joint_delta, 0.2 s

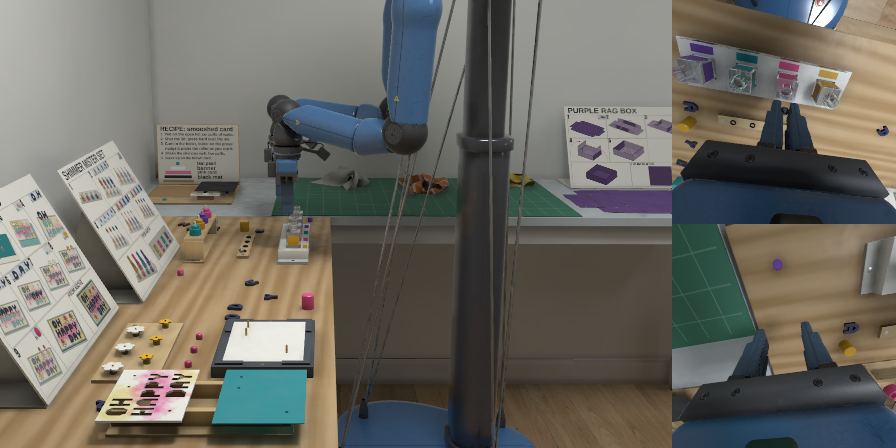R joints 14 -7 103 0 -97 -15, 382 -294 91, 0 0 -100, 0 100 0, 45. L joints -36 -4 103 0 -99 36, 350 22 107, 1 0 -100, -1 100 0, 10. Torso joints 816. Base. Camera 250 1959 536, -1 -97 -23, -100 1 1

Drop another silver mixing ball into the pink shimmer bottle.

R500501499500500500500 L485483505502509515497 B500500500
